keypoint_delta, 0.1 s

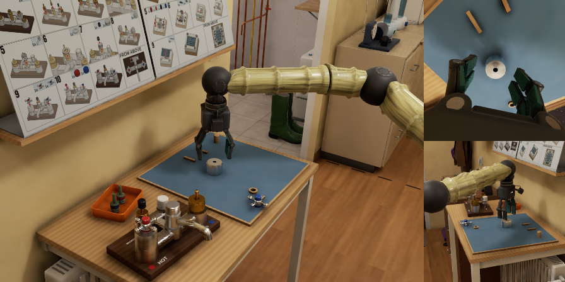R 28 702 1273, 0 100 0, 99 0 13, 76. Base. Camera 781, 1 46 89, 100 -3 0

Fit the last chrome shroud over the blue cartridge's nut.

R502510500 B500500500
